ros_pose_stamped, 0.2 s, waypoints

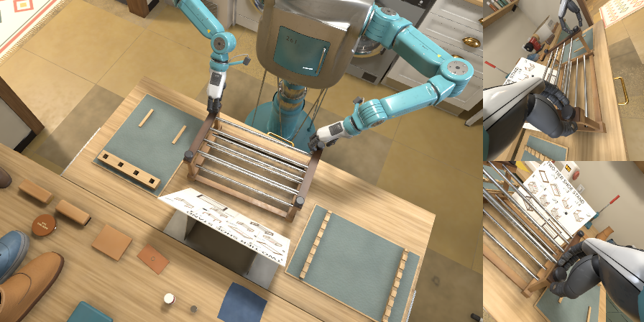R 473 -200 202, 1 0 -100, 100 6 1, 37, tips 15 21 124, 24 73 125, 6 73 125. L 479 202 203, 1 1 -100, -55 84 0, 37, tips 15 -21 124, 24 -72 125, 6 -73 125. Base. Camera 1139 114 1271, -41 -12 -90, -39 92 5
right_pose: {position: {x: 0.4730, y: -0.1998, z: 0.2019}, orientation: {x: 0.685, y: 0.729, z: 0.003, w: 0.002}}
right_gripper: {position: 0.0367}
right_thumb: {thumb_x: 0.0149, thumb_y: 0.0211, thumb_z: 0.1243}
right_index: {index_x: 0.0238, index_y: 0.0729, index_z: 0.1252}
right_middle: {middle_x: 0.0064, middle_y: 0.0727, middle_z: 0.1252}
left_pose: {position: {x: 0.4786, y: 0.2015, z: 0.2030}, orientation: {x: -0.287, y: 0.958, z: 0.003, w: 0.004}}
left_gripper: {position: 0.0367}
left_thumb: {thumb_x: 0.0153, thumb_y: -0.0207, thumb_z: 0.1242}
left_index: {index_x: 0.0243, index_y: -0.0721, index_z: 0.1248}
left_middle: {middle_x: 0.0060, middle_y: -0.0728, middle_z: 0.1253}
base: {forward: 0.0000, left: 0.0000, turn_left: 0.000}

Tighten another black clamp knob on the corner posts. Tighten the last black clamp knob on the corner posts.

right_pose: {position: {x: 0.4728, y: -0.2011, z: 0.2019}, orientation: {x: 0.551, y: 0.834, z: 0.003, w: -0.003}}
right_gripper: {position: 0.0371}
right_thumb: {thumb_x: 0.0150, thumb_y: 0.0208, thumb_z: 0.1243}
right_index: {index_x: 0.0239, index_y: 0.0732, index_z: 0.1251}
right_middle: {middle_x: 0.0063, middle_y: 0.0728, middle_z: 0.1252}
left_pose: {position: {x: 0.4779, y: 0.2007, z: 0.2040}, orientation: {x: -0.445, y: 0.896, z: -0.003, w: 0.001}}
left_gripper: {position: 0.0368}
left_thumb: {thumb_x: 0.0151, thumb_y: -0.0205, thumb_z: 0.1242}
left_index: {index_x: 0.0243, index_y: -0.0717, index_z: 0.1248}
left_middle: {middle_x: 0.0060, middle_y: -0.0729, middle_z: 0.1253}
base: {forward: 0.0002, left: -0.0002, turn_left: 0.000}
